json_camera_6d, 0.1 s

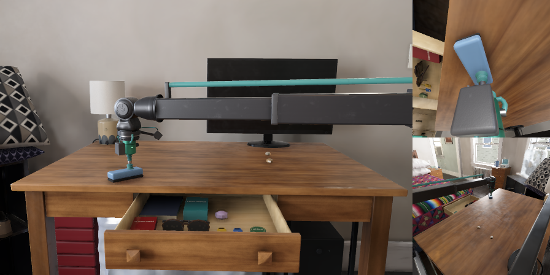R -239 102 1003, -1 98 17, -60 -15 79, 0. Camera 395, 1 -99 -17
{"arm": {"position": [-0.239, 0.102, 1.003], "rotation": [-0.801, 0.093, -0.591, -0.598, -0.146, 0.788], "gripper": 0.000}}

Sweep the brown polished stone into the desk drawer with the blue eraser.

{"arm": {"position": [-0.238, 0.101, 1.004], "rotation": [-0.801, 0.096, -0.590, -0.598, -0.146, 0.788], "gripper": 0.000}}
